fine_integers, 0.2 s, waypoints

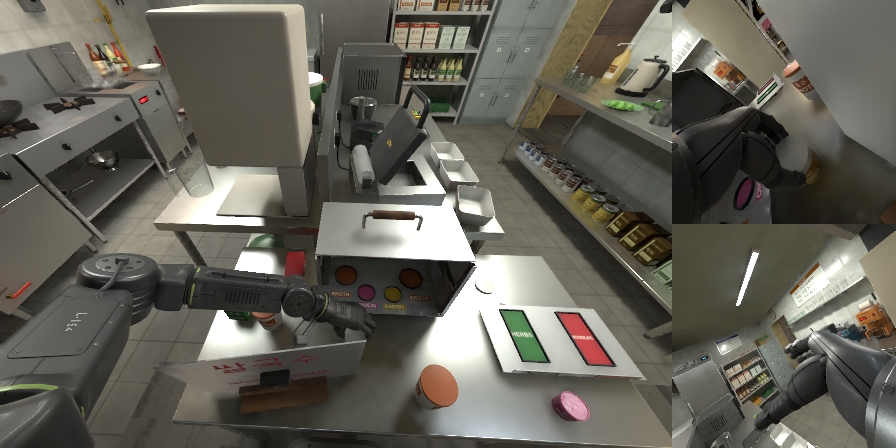R 464 -338 678, 95 27 -14, 30 -89 35, 81, tips 13 -10 103, 18 89 104, 3 90 105, -11 90 102, -24 88 86. L 376 -33 56, -1 -22 -97, 1 97 -22, 49, tips 13 -7 105, 18 -69 106, 3 -69 105, -10 -63 102, -23 -64 92. Base. Camera 135 3 670, 72 4 -70, 5 -100 0
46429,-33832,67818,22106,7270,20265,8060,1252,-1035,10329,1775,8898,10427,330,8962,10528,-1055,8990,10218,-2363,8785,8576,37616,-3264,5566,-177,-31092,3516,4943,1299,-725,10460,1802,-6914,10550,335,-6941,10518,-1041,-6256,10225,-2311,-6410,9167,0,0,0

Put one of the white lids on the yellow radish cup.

46437,-33838,67811,22090,7277,20268,8060,1252,-1034,10329,1776,8897,10428,330,8961,10529,-1056,8989,10218,-2363,8785,8576,37623,-3334,5101,-171,-31094,3522,3484,1430,-2629,10256,1720,-5711,10431,312,-6302,10404,-1039,-6214,10221,-2303,-6423,9161,-10,0,-1
